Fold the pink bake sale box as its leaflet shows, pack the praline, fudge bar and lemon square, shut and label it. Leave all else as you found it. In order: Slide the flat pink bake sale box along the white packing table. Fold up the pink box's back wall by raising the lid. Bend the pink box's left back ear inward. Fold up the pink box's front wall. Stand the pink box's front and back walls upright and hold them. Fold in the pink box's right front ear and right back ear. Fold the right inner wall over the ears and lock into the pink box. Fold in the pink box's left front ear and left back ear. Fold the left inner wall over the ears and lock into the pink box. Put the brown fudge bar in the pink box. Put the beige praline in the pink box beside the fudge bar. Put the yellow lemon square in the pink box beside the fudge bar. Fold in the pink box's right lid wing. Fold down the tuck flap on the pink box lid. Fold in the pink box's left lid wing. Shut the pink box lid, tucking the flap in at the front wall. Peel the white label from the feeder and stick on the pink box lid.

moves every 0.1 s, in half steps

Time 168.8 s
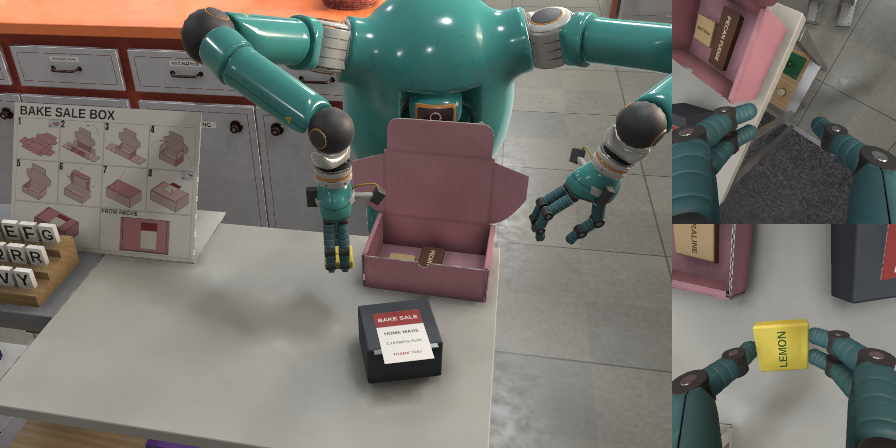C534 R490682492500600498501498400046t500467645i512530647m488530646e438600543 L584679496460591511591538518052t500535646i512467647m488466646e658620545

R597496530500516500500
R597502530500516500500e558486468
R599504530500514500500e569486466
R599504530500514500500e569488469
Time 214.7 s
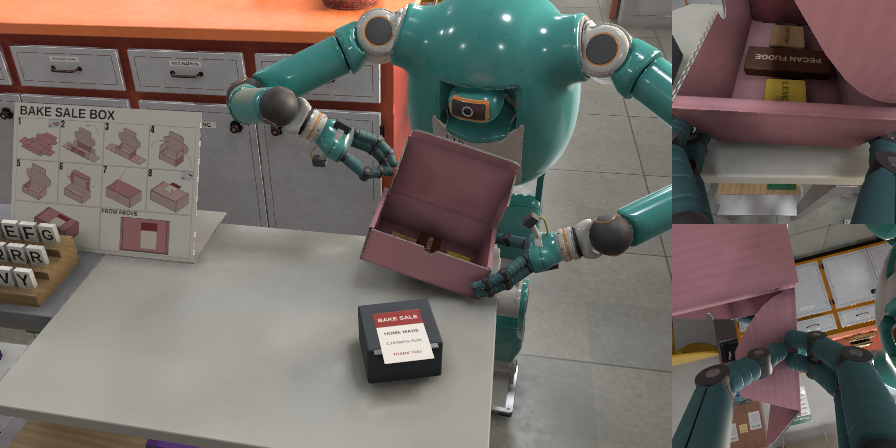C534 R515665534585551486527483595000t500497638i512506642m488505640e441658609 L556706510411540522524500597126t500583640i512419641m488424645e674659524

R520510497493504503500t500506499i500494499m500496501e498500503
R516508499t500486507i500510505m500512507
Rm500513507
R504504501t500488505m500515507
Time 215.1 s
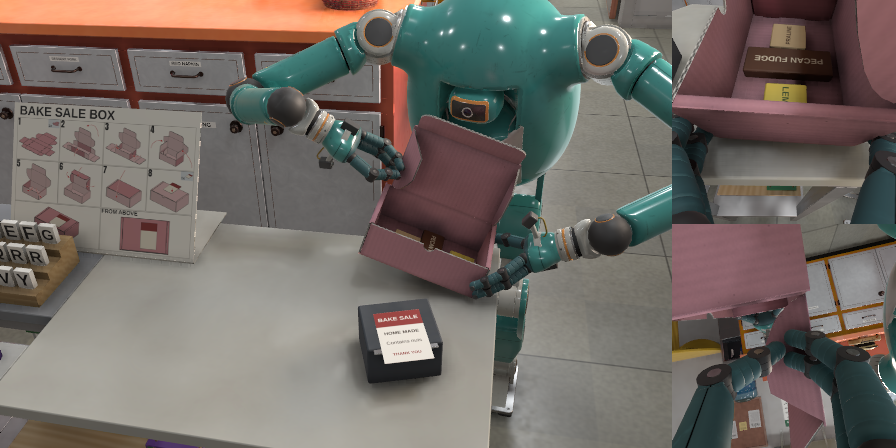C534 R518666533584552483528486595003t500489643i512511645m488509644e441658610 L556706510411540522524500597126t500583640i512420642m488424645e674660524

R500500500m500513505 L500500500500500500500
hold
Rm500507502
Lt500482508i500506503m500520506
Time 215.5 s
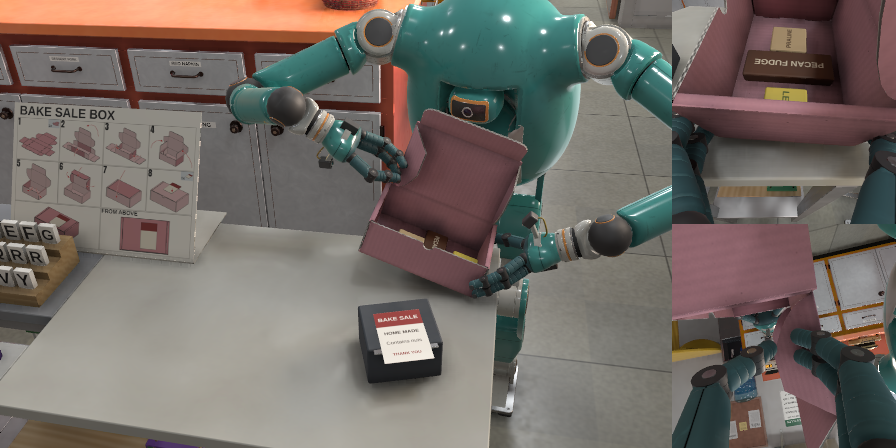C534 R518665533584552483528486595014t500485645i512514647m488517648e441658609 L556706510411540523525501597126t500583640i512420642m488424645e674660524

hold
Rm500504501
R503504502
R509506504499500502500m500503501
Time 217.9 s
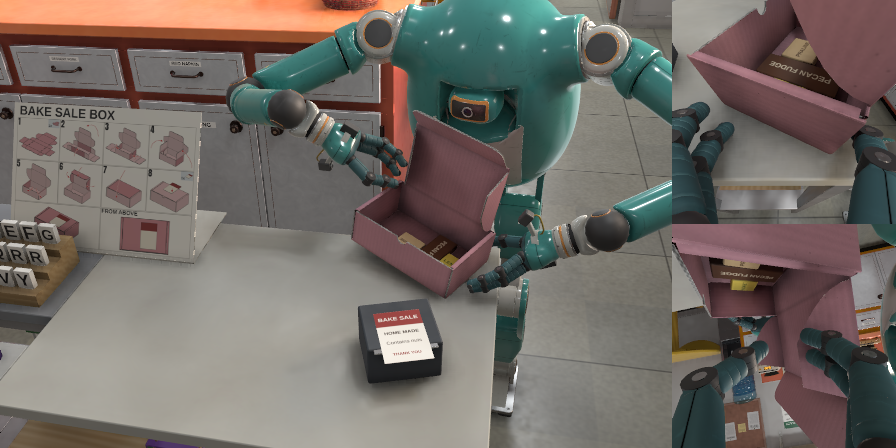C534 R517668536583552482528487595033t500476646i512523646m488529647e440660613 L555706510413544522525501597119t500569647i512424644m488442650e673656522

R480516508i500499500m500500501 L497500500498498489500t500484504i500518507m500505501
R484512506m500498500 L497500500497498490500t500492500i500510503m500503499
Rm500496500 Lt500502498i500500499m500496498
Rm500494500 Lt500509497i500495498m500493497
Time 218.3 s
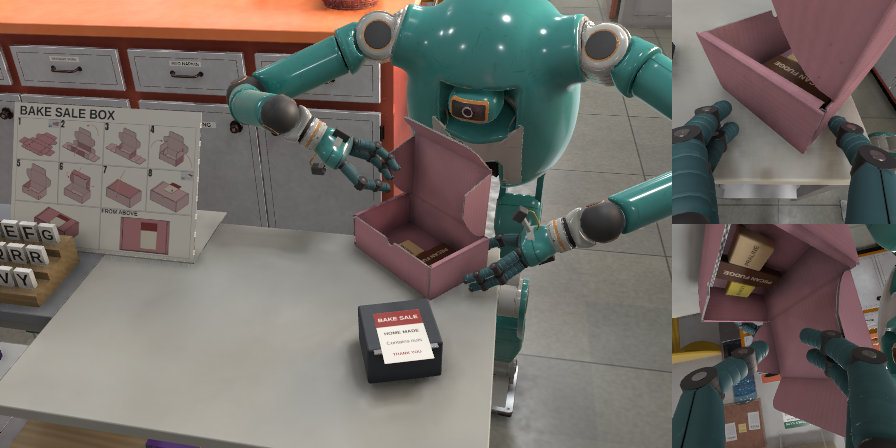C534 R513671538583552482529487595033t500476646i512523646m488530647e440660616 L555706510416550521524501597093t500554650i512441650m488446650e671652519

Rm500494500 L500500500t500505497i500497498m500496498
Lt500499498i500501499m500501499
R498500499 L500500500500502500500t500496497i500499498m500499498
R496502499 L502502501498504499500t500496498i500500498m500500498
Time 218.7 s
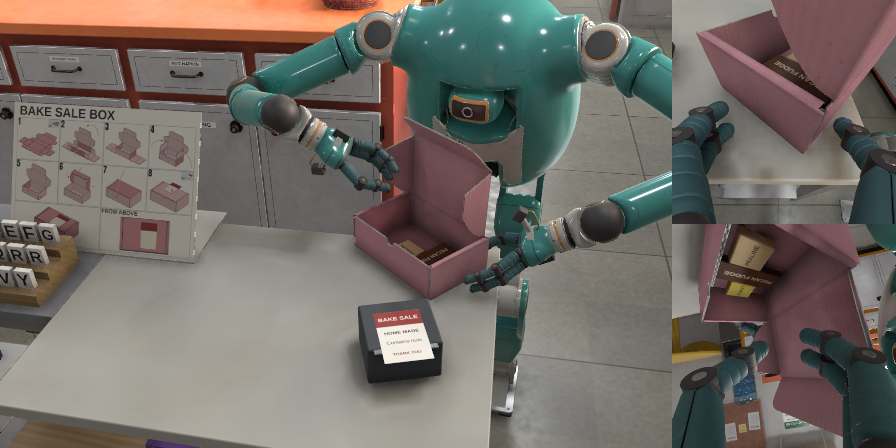C534 R513671537583552482529487595030t500476646i512523646m488524647e440660616 L555706510416550521525501597099t500557647i512439648m488442648e671652519

R492506501500500497500 L502502501497504498500i500501499m500501499
R485512504 L499500502496502495500i500503499m500504499
R481516506498500496500 L499500502497500493500t500499500i500504500m500505500
R480518508497500493500 L497500500499500492500t500499500i500504500m500505500
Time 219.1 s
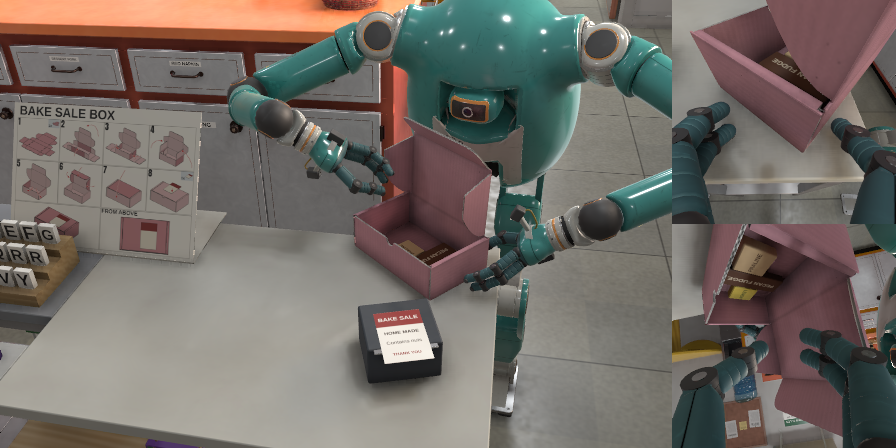C534 R511673538584551482529487595030t500476646i512523646m488523647e440662619 L555706511418553521526502596095t500555646i512441647m488444646e670650518

R480518508497498493500 L497500500499500492500t500499500i500505500m500506500
R478518506499500494500 L497498500496500492500t500503500m500505500
R480518508499500494500 L499500502496500492500i500504500m500505500
R480518508497500493500 L499500502497500493500t500503500i500505500m500505500
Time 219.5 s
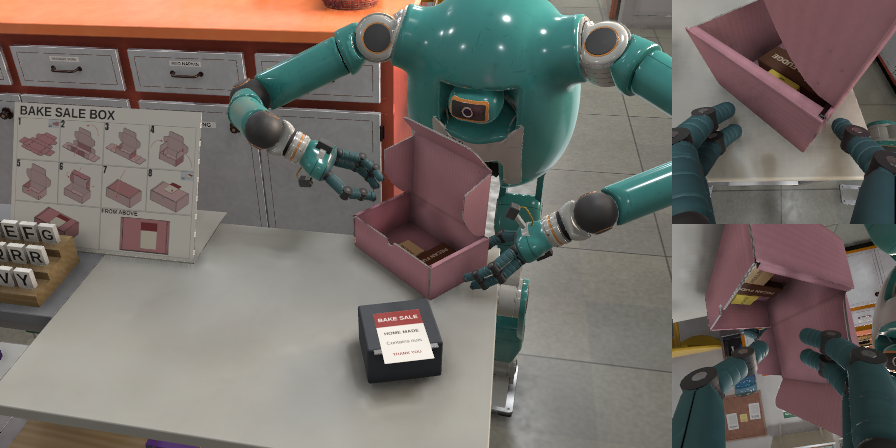C534 R506677540587546481528487595030t500476646i512523646m488523647e441665623 L554706511422559520527503596091t500557646i512446647m488451646e669646516

R477514508 L497500500497500493500i500505500m500505500
R474512509498500496500 L497500500497500493500i500505500m500505500
R473504507 L497500500499500494500i500505500m500505500
R471500509e496490512 L497500500499500494500i500505500m500505500
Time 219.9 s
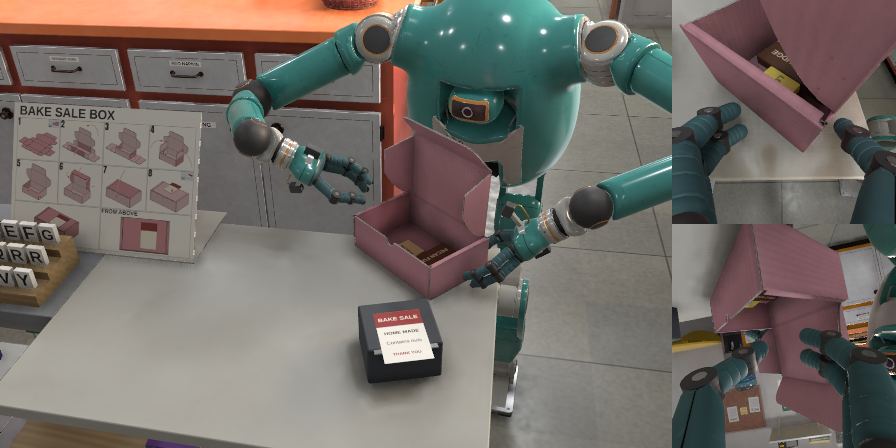C534 R501680541588543480527487595030t500476646i512523646m488523647e442666626 L554706511424563519527503596086t500558646i512452647m488457646e667643515

R469496509e493484513 L499500502499500494500i500505500m500505500
R470496511 L499500502499500494500i500505500m500505500
R477498508 Li500505500m500505500
R484498506 L500500500500500497500i500505500m500505500
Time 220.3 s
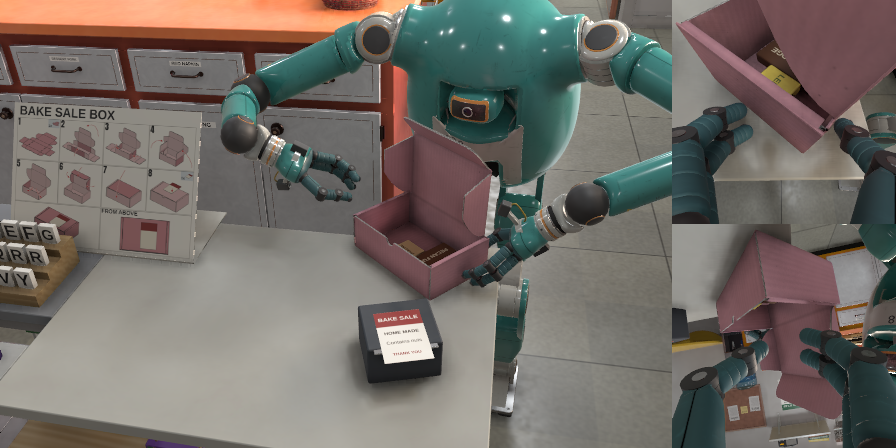C534 R494679543588543480527487595030t500476646i512523646m488523647e441664629 L554706511427565519527502596081t500558646i512458647m488462646e666642514

Li500505500m500505500
R497498500 Li500505500m500505500
Li500505500m500505500
R500500500 Li500505500m500505500
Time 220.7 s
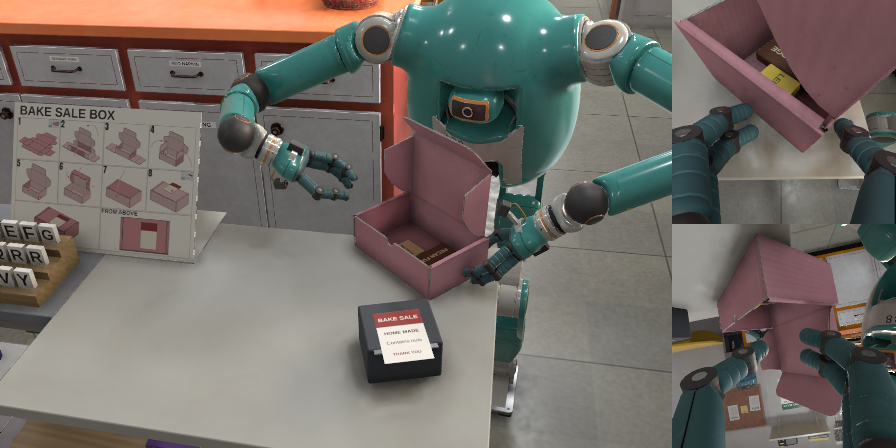C534 R493679544588543480527487595030t500476646i512523646m488523647e440664629 L554706511427566519527502596075t500558646i512463647m488468647e665641514

Li500505500m500505500
Li500505500m500505500
Li500505500m500505500
Li500501500m500505500
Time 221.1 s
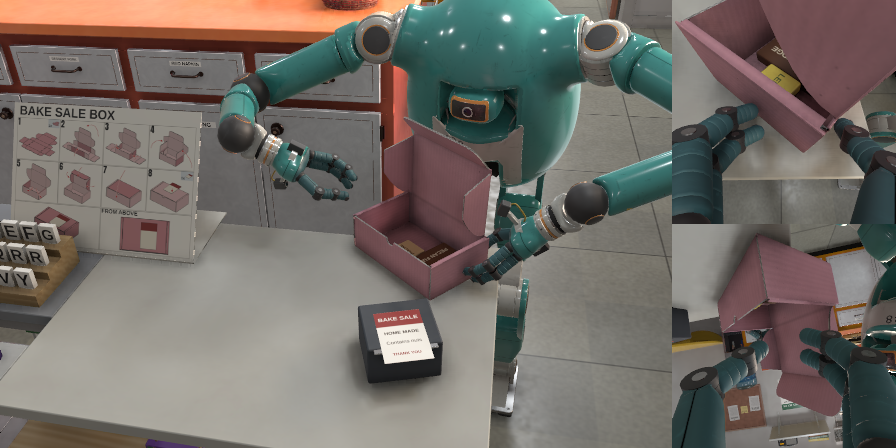C534 R493679544588543480527487595030t500476646i512523646m488523647e440664629 L554706511427566519527502596070t500558646i512468647m488474647e665641514

Li500499500m500505500
Lm500505500
Lm500505500
Lm500505500
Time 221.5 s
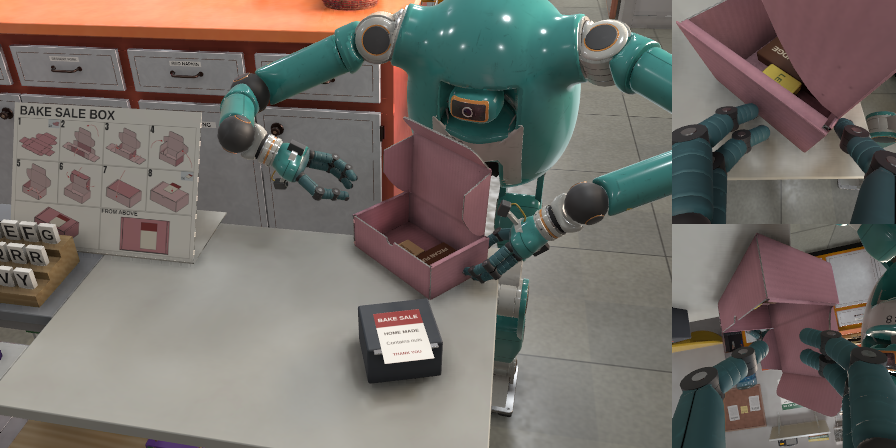C534 R493679544588543480527487595030t500476646i512523646m488523647e440664629 L554706511427566519527502596067t500558646i512468647m488480647e665641514

Lm500505500
Lm500505500
Lm500505500
Lm500505500
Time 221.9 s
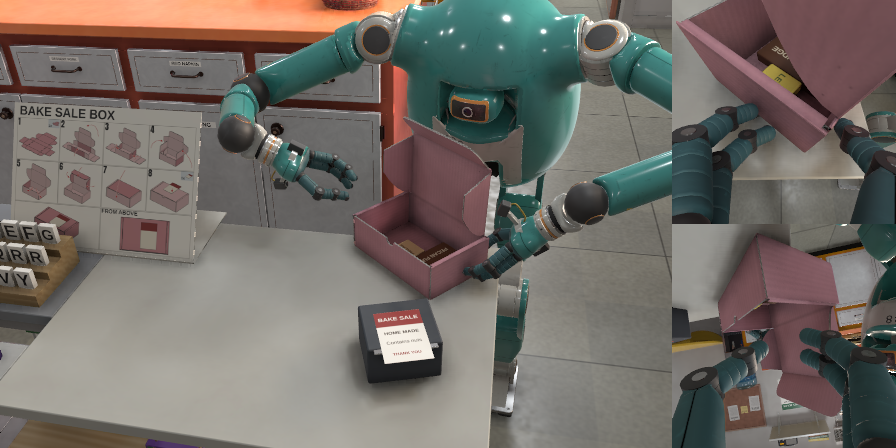C534 R493679544588543480527487595030t500476646i512523646m488523647e440664629 L554706511427566519527502596064t500558646i512468647m488485647e665641514

Lm500505500
Lm500505500
Lt500489500i500503499m500503499
Lt500487500i500505499m500503498
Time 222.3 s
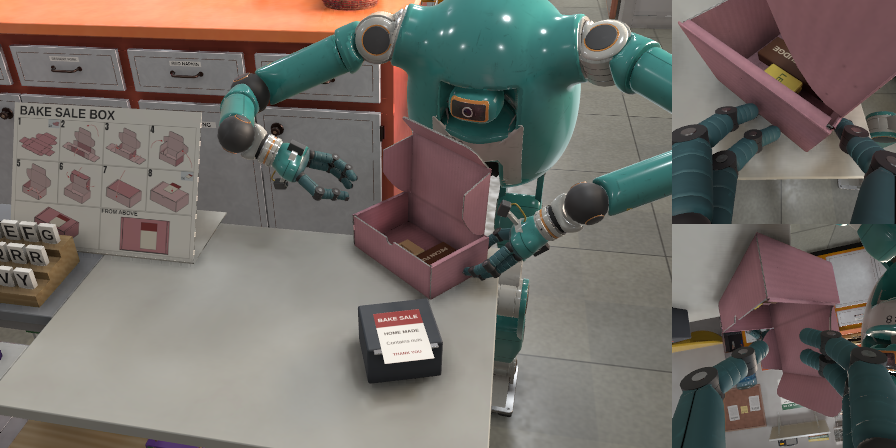C534 R493679544588543480527487595030t500476646i512523646m488523647e440664629 L554706511427566518527502596060t500556646i512468647m488490647e665641514

hold
L501498498t500493500i500505500m500504499
L507492497t500495500m500506499
L515482496t500495500i500503500m500504500
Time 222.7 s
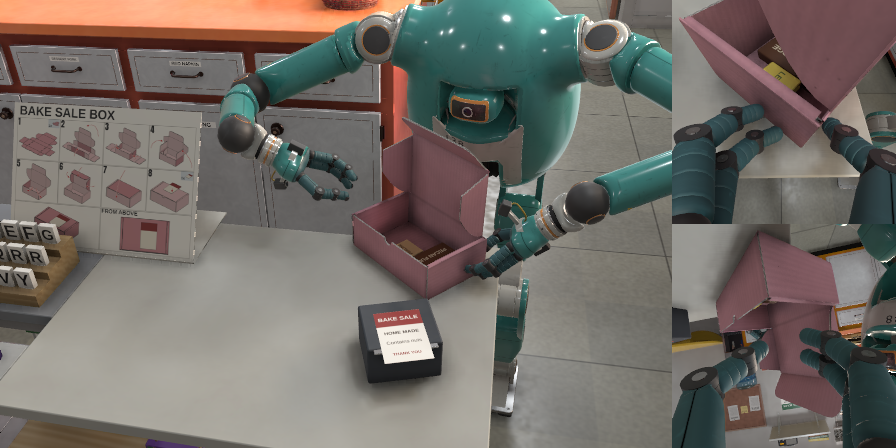C534 R493679544588543480527487595030t500476646i512523646m488523647e440664629 L554706511427566518527502596045t500545646i512474646m488493645e666641514

L528470495t500494500i500504500m500486501
L531460488500502500500t500493499i500505499m500485500
L521460481502508497500t500496500i500499501m500482501
L506476485t500490500i500497501
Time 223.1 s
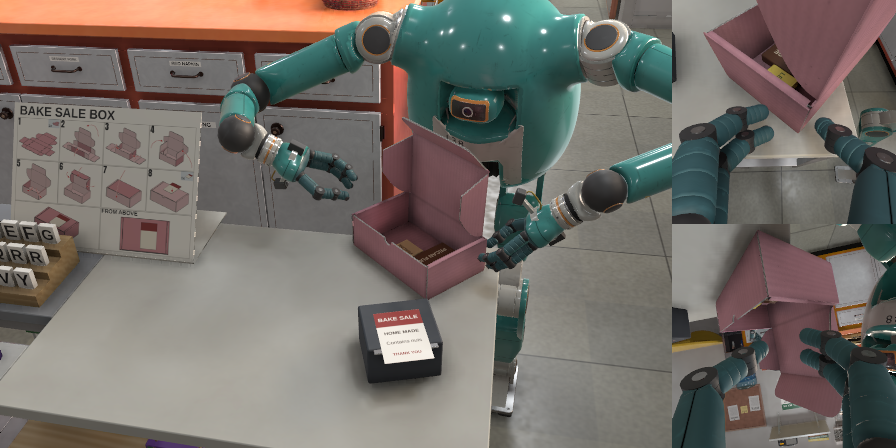C534 R493679544588543480527487595030t500476646i512523646m488523647e440664629 L560699509428566519528502596041t500539645i512478646m488483646e671637516

Lt500497500i500499500m500496500
Lt500494499i500505499m500504499
Lt500497500i500499500m500498500
L502494494500502500500t500496501
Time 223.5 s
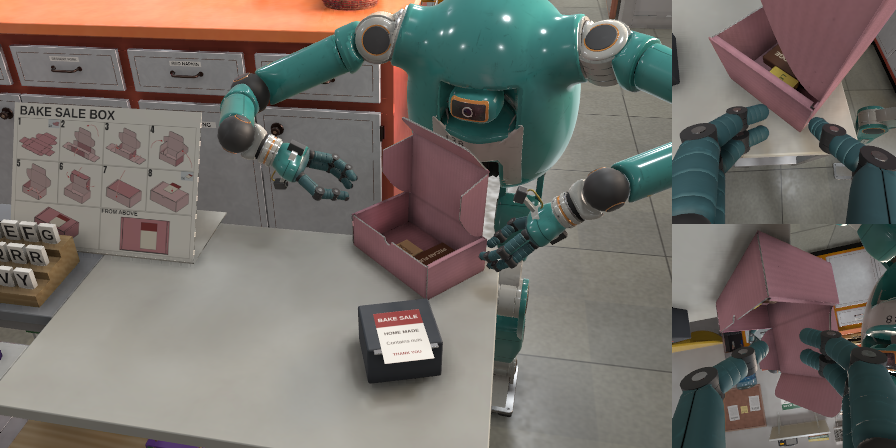C534 R493679544588543480527487595030t500476646i512523646m488523647e440664629 L560697508429567522530501595038t500533645i512478646m488478646e670637516

L501486488501506498500t500496501
L482476467505518494500t500498500i500499500m500500501
L456468444510532490500t500498499i500499500m500499500
L442466436512540487500t500498500
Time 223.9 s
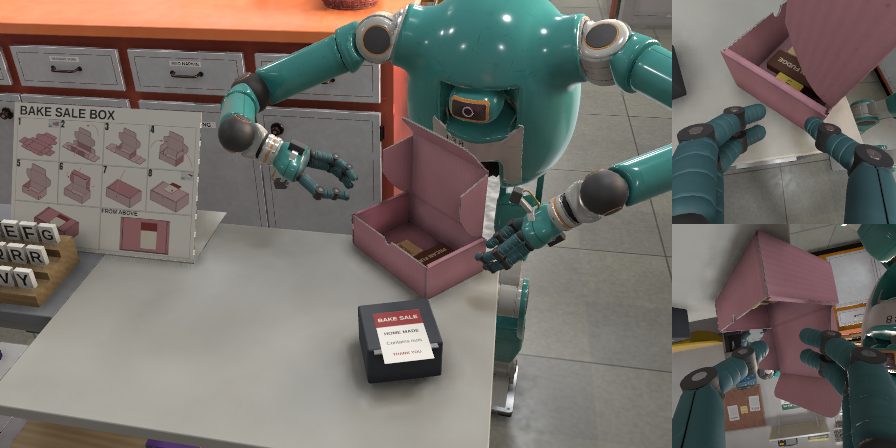C534 R493679544588543480527487595030t500476646i512523646m488523647e440664629 L556692501435568533542496591036t500528645i512475646m488475647e661639511

L439468441512540487500m500499500
L441472452508536489500
L435476470501534491500
L428482497496532492500e374482491
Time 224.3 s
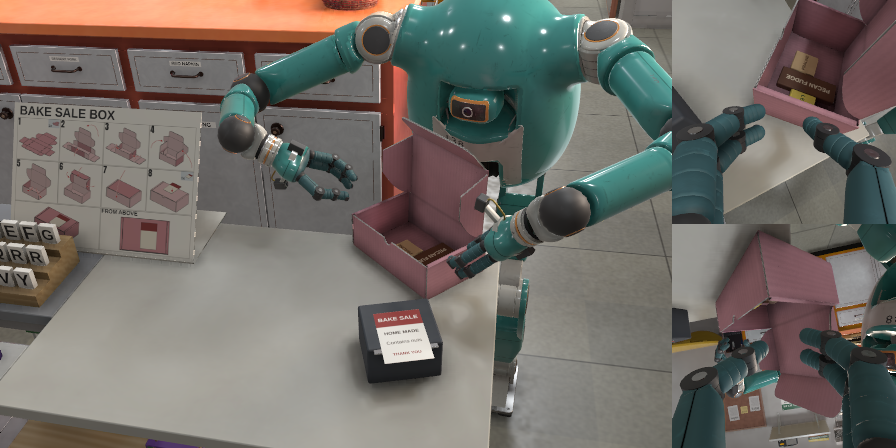C534 R493679544588543480527487595030t500476646i512523646m488523647e440664629 L543686492453570554565486575036t500527646i512474646m488474647e631640503

L425490532488526496500e412480499
L425494557480520503500e447486501
L428500569479518505500e460490504
L430504570481516506500e458492504
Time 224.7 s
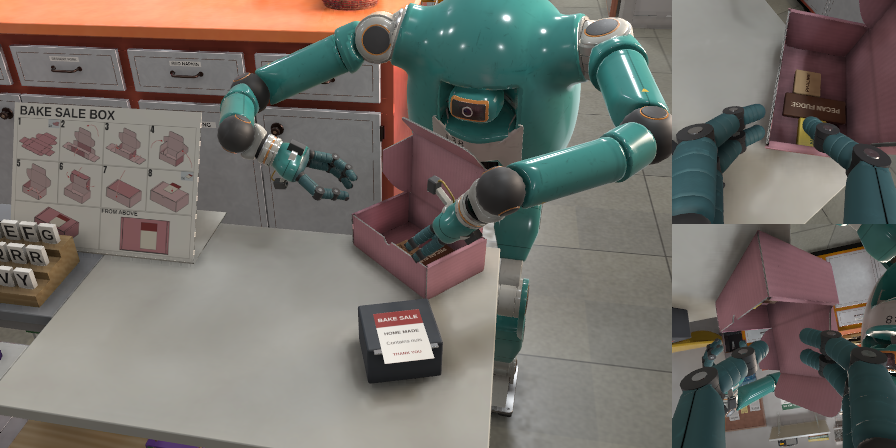C534 R493679544588543480527487595030t500476646i512523646m488523647e440663629 L527685502463576553577494563036t500527646i512474646m488474647e616637503

L438512566486510505500
L451516558493506503500
L468516541
L481512523
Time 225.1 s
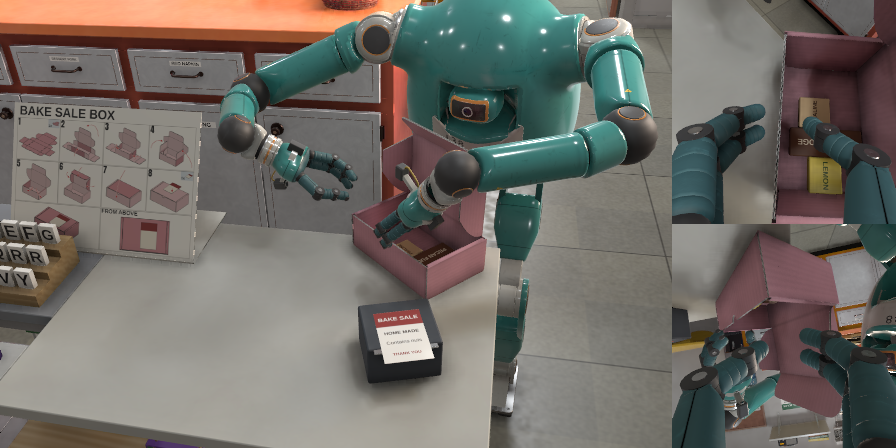C534 R493679544588543480527487595030t500476646i512523646m488523647e440664629 L516688514464579550581500559036t500527646i512474646m488474647e609638505

L493506510
hold
hold
L500502500t500499500m500501500
L499506502t500494500i500505500m500505500
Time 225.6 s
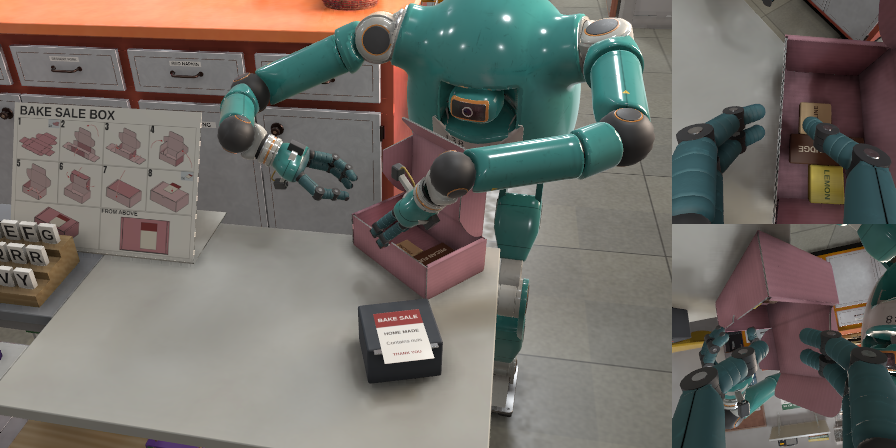C534 R493679544588543480527487595030t500476646i512523646m488523647e440664629 L515688515464579550581500559035t500527646i512474646m488474647e608638505

L495514504
L491526509499502502500t500494500m500505500
L489534512t500494500i500504500m500505500
L488536513500502500500t500494500i500504500m500505500
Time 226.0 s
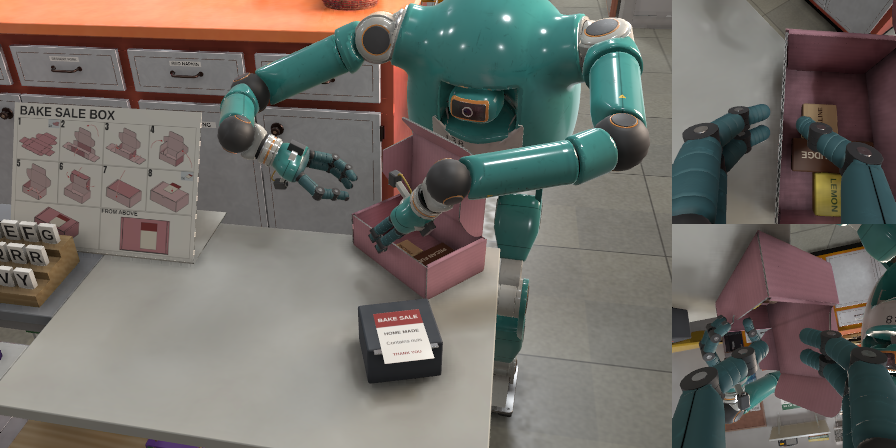C534 R493679544588543480527487595030t500476646i512523646m488523647e440664629 L513694517464579550581500558023t500519646i512479646m488480647e607641506

L487532511500502500500t500494500i500504500m500505500
L491524509t500494500i500504500m500505500
L496514505t500494500i500504500m500505500
Lt500494500i500504500m500505500
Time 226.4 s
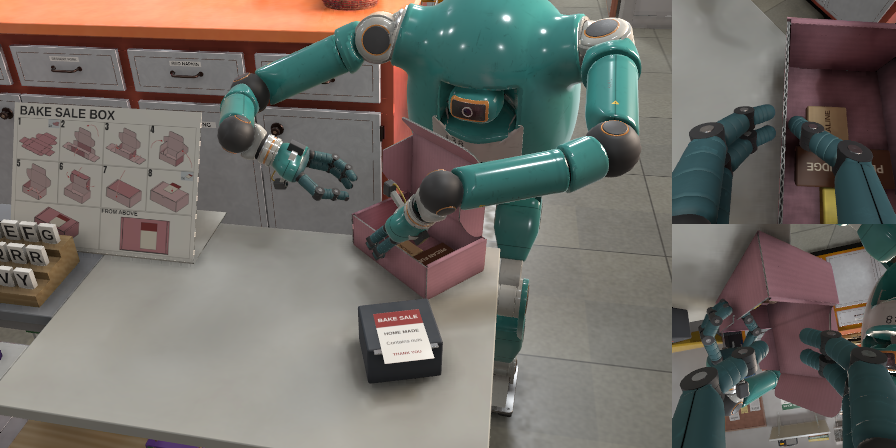C534 R493679544588543480527487595030t500476646i512523646m488523647e440664629 L511699519464579550582500557010t500512646i512484646m488485647e605644507

L500500500500502500500t500494500i500504500m500505500
Lt500495500i500504500m500505500
Lt500499500i500505500m500505500
Li500505500m500503500
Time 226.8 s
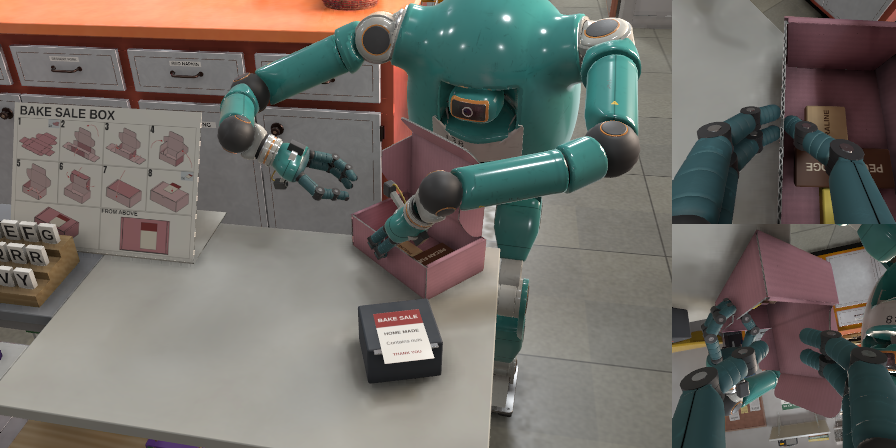C534 R493679544588543480527487595030t500476646i512523646m488523647e440664629 L511699519465579551582500557001t500508646i512490647m488490647e604644507

Li500505500m500500499
Rt500496500i500504500m500504500 L500500500500498500500t500497499i500501500m500502499
R502498501t500487500i500513500m500512500 L501500496500496500500t500492497i500503499m500506498e507492497
R503496500t500481500i500520500m500519500 L504500491500492500500t500487494i500506497m500509497
R504492501498502499500t500484500i500516500 L508500481500484500500t500485493i500509496m500511496
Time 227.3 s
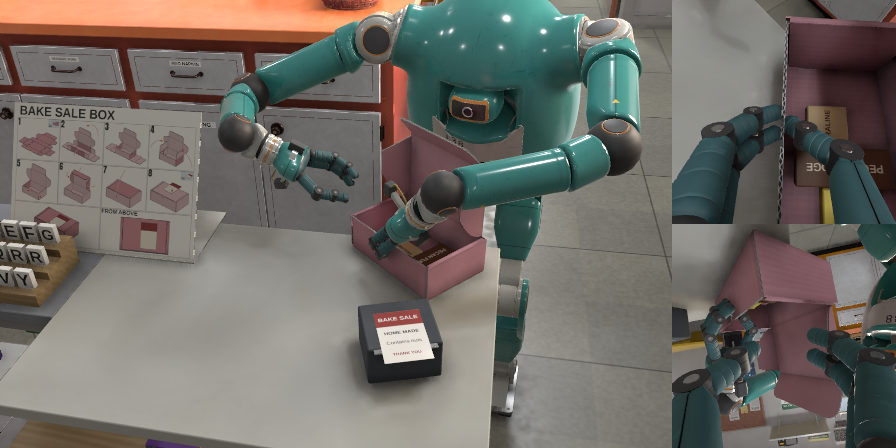C534 R494679544588543480527487595051t500465646i512533647m488533647e440663629 L512699518463579550581500559000t500507646i512491647m488491647e605643506

R507490500497504500500 L511500474500478500500m500511495
R507488500 L515498469500474500500i500509496m500512495
R507486500497502500500 L515498469500472500500
R507486500497502500500 L517500470500474500500
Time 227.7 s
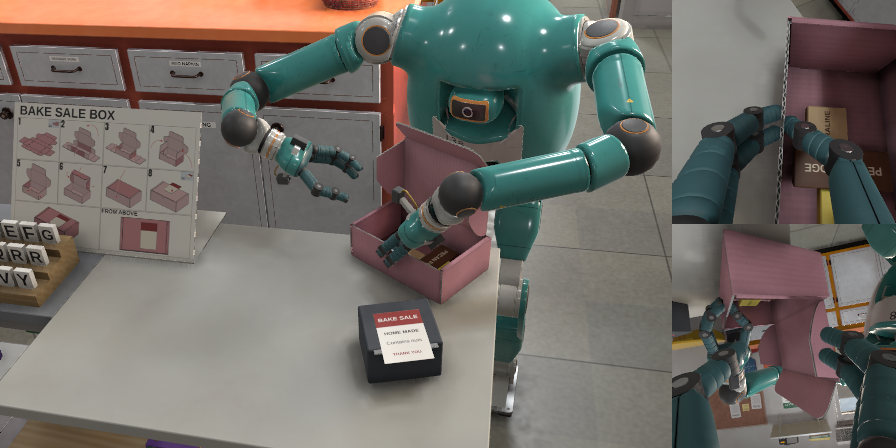C534 R495676544587543478530489595069t500456646i512542647m488542647e440663631 L514699512455579542568501573000t500506646i512491646m488491647e613643504

R507488500498504499500 L520500472500474500500
R507488500498504499500 L523500472500472500500
R509488501497502500500 L523500472500472500500
R507488500497502500500 L523500475500472500500e538482495
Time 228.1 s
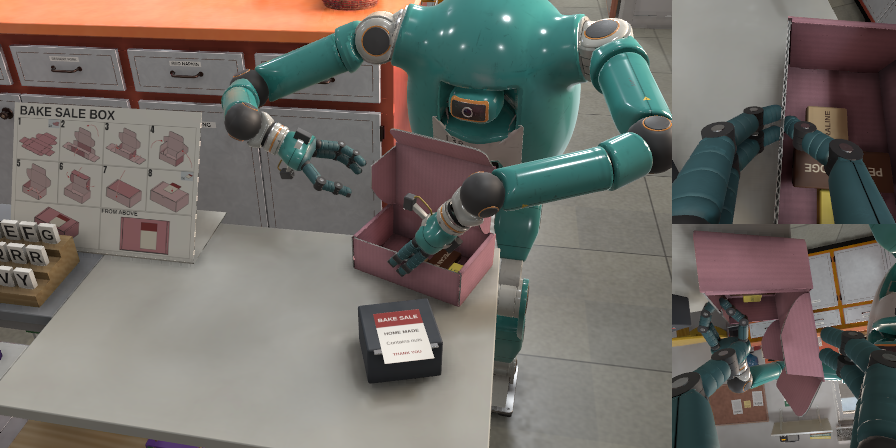C534 R497673544587543475532491594069t500456646i512543647m488542647e440662632 L519699505447579532552501585000t500506646i512491646m488491647e622641503

R506488499498504499500 L525500476500472500500
R504492501 L525498476500474500500
R504494501 L522500479500476500500
R503496500499500502500 L518500486500482500500
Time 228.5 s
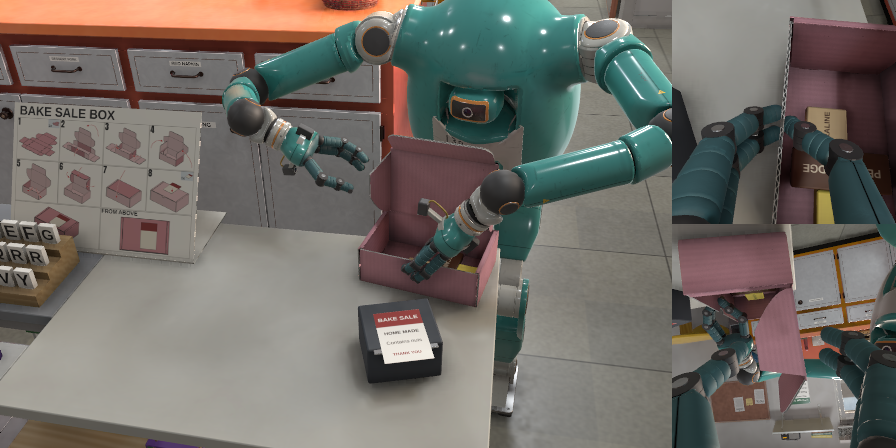C534 R498671544587542473533491594070t500456646i512543647m488542647e440662632 L524699500442579521535501594000t500506646i512491646m488491647e629638503

L511498491500488500500
hold
L501500498
hold
hold
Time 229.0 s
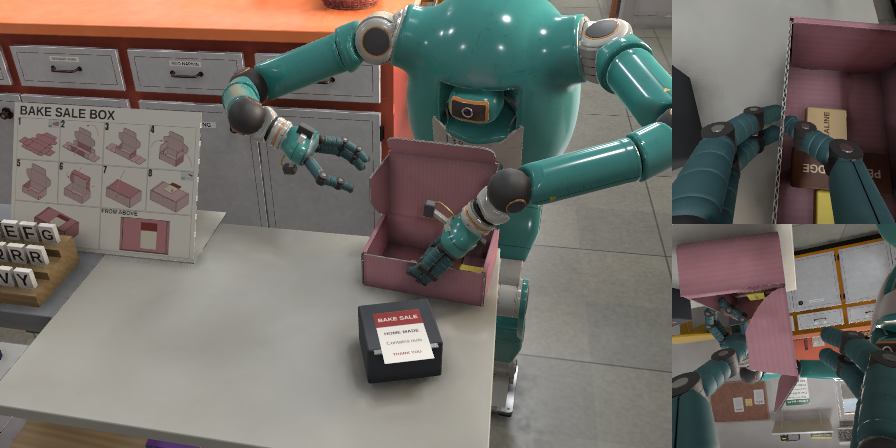C534 R498671544586543473533492594070t500456646i512543647m488542647e440661632 L525699499441579517530501596000t500506646i512491646m488491647e632637503

R507500500500502500500t500504500i500496500m500496500
R517500500t500507500i500494500m500494500
R532500501498504499500t500507499m500495499
R541500498498506499500t500502500i500497500m500497500e500498503
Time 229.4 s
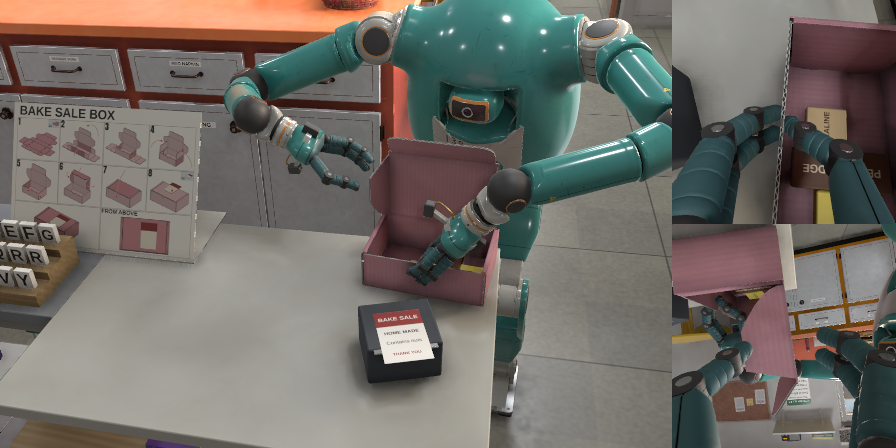C534 R500671544586543472535492594061t500460646i512539647m488539647e440662633 L525699499441579517530501595000t500506646i512491646m488491647e631637503

R542500496500506500500t500505500i500495500m500495500
R537500492500506500500i500495500m500495500
R529502487i500497500m500497500
R524500483t500514497i500489498m500489498
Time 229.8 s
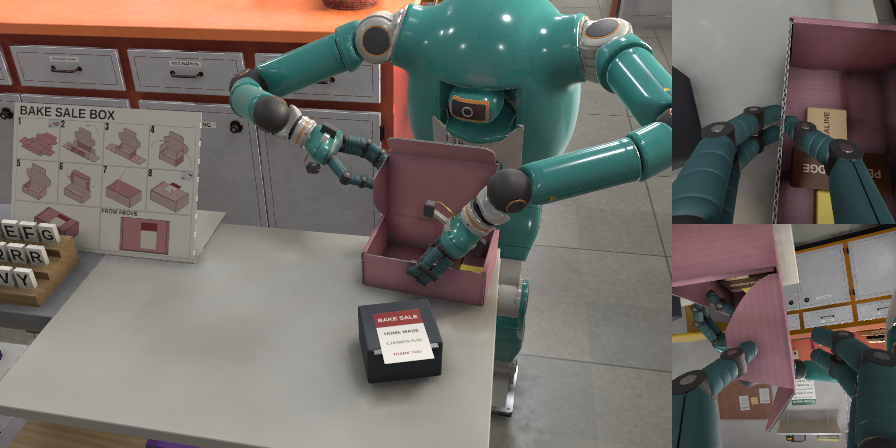C534 R509671542585542468539492592051t500466645i512534647m488533647e440662631 L525699499441579517530501595000t500506646i512491646m488491647e631637503

R523500482t500522494i500483496m500483496
R524500483t500498500i500501500m500501500
R525500486t500489503i500507502
R523500489t500483504i500509502m500510502 Lt500488494m500514494
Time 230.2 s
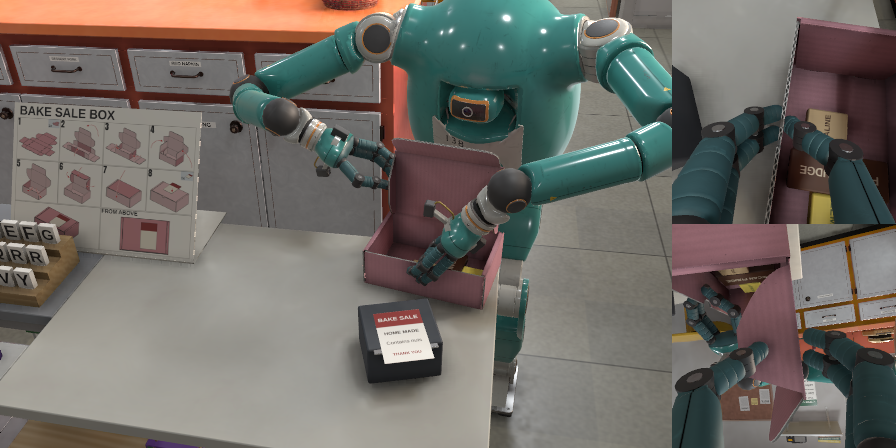C534 R515671538585542468538492592039t500472644i512528646m488528646e441664626 L525699499441579517530501595000t500506646i512492646m488491647e631637503

R517500493t500489502m500504501
R511500495t500493501
R506500499
Rt500499500
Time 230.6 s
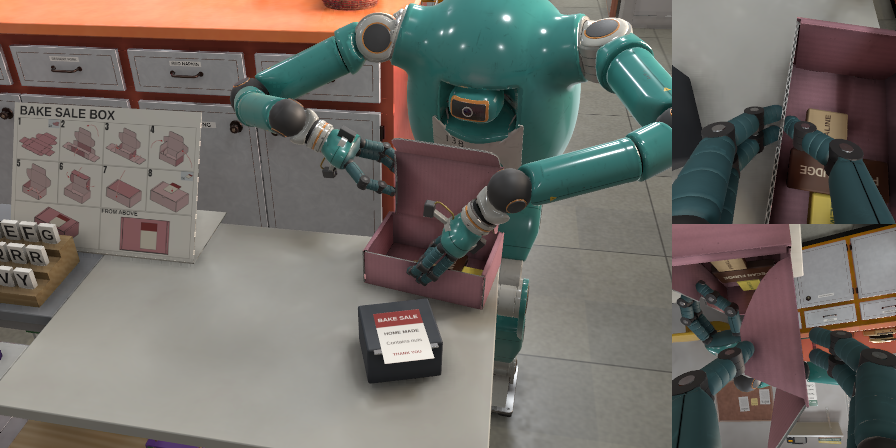C534 R517671537585542468538492592053t500462646i512532647m488532647e441664624 L525699499441579517530501595000t500506646i512492646m488491647e631637503

Rt500501500
Rt500502499
Rt500503499i500496500m500496500
R501500498t500512499i500488500m500488500
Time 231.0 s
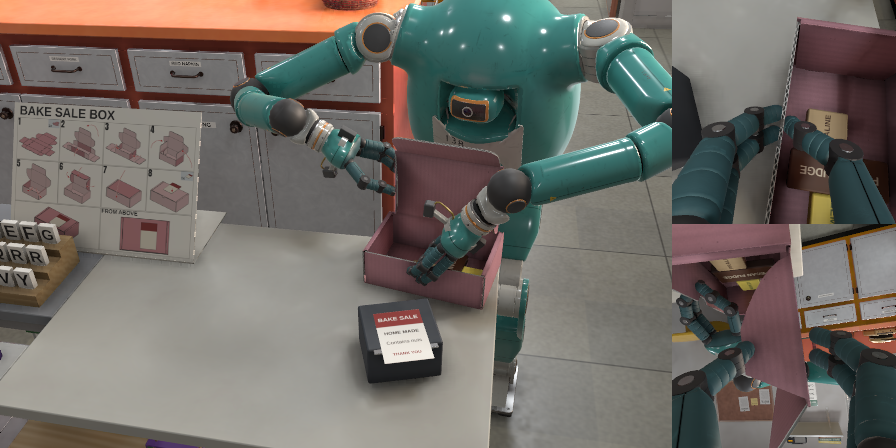C534 R517671537585542468538492592052t500463646i512531647m488532647e441664624 L525699499441579517530501595000t500506646i512492646m488491647e631637503

R504502498503500500500t500512500i500488500m500488500 L500500500502498501500
R508502496t500512500i500488500m500488500e497494493 L500500500502496501500
R509500494504502498500t500512500i500501500m500503500 L500500500500494500500
R510500493t500504499i500497499m500497499 L500500500500494500500
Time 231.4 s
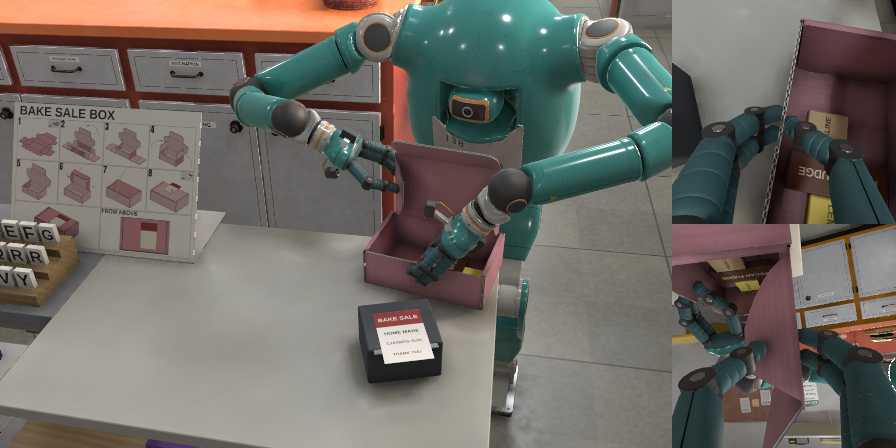C534 R518671537585542468539490592029t500475646i512521647m488522647e441663623 L525699499440579516528501596000t500506646i512492646m488490647e632637503

R510502493503500500500t500512495i500489496m500489496 L499500502501494498500
R506502495t500519491i500479492m500478492 L500500500500494500500
R504502495500502500500t500521490i500479492m500480492 L499500502500496500500i500507497m500516493
R505500496500502500500t500518492i500482493m500484494
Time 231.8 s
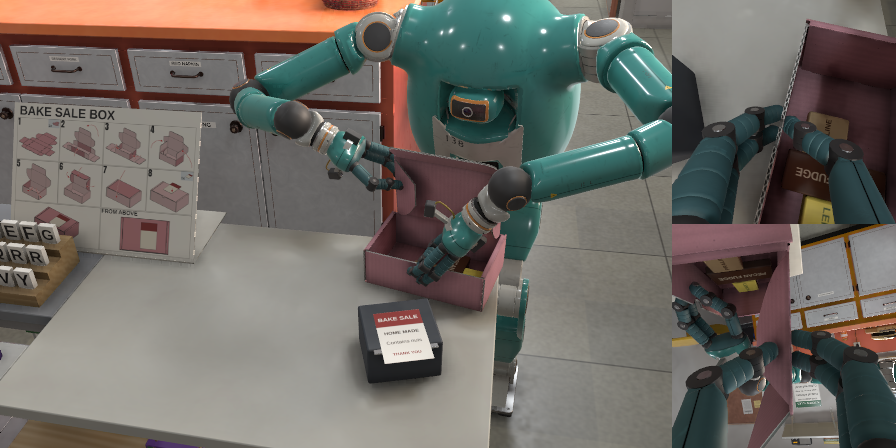C534 R520671535585542469539489591006t500487641i512511643m488510642e441664621 L525699498440579514524501597000t500506646i512492646m488490647e632636503

R507500497t500514494i500485495m500488497
R506500499t500512495i500489497m500492499 L500500503500502500500
R507500500t500511496i500490498m500494500 L499500502502504501500
R509500501t500510496i500491498m500496499
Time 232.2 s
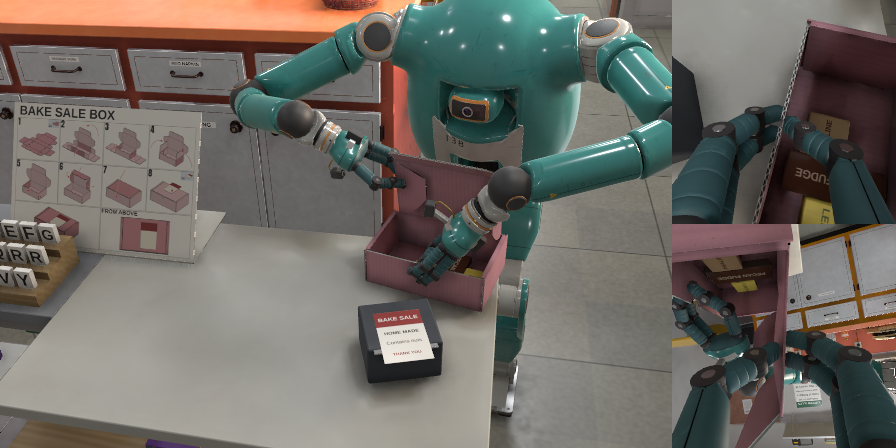C534 R521671536585542469539488591000t500489641i512508643m488506642e441664620 L525699499440579514525501597000t500506646i512492646m488490647e632636503

R510500503t500508498i500492499m500497500 L499500502500502500500
R508502503t500505499i500496500m500500501 L499500502500504500500
R506502502t500502500i500498500m500502502
R502500501t500499500i500499500m500503501
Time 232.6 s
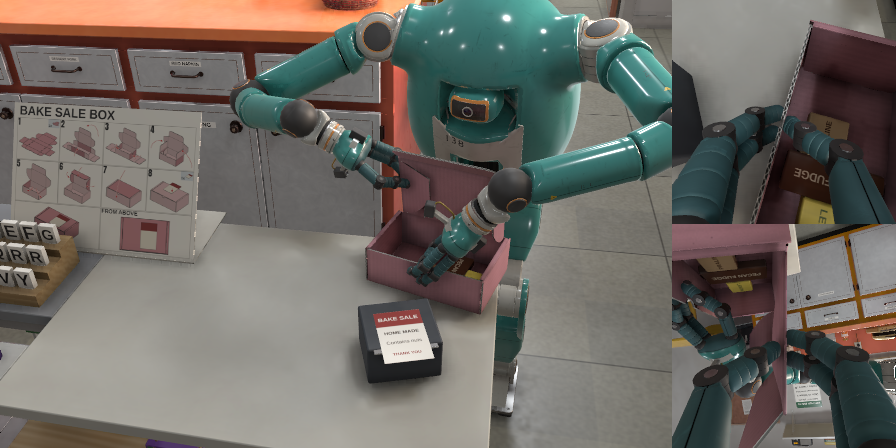C534 R523671536585542469540488591002t500489643i512508645m488507644e441664621 L525699499441579516527501596000t500506646i512493646m488490647e632637503

Rt500497500i500500501m500503501
Rt500497501i500500501m500503501 Li500506497m500517492
R500502500t500497501
Rt500497501i500499499m500502500
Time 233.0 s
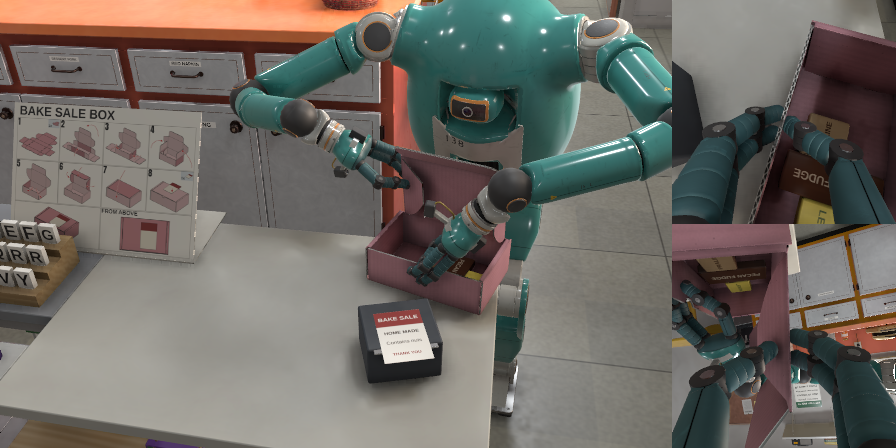C534 R523671537585542468540488591009t500485644i512512647m488511646e441664621 L525699499441579516528501596000t500506646i512493646m488489647e632637503

R500500500t500497501i500499499m500501500
Rt500497501i500499499
Rt500499501i500498499
Rt500501500i500496498m500498499
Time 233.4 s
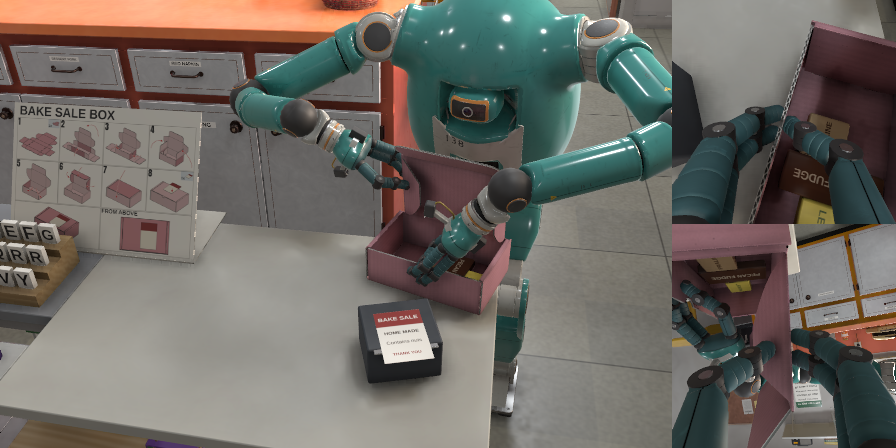C534 R523671537585542468540488591013t500483644i512513647m488512646e441664621 L525699499441579516528501596000t500506646i512493646m488489647e632637503

hold
Rt500508497i500491496m500493497 Lt500489495m500518491
R503502500t500516493i500485493m500487495 L498500503501494498500
R504500501t500521490i500480491m500483493 L496500505501488498500
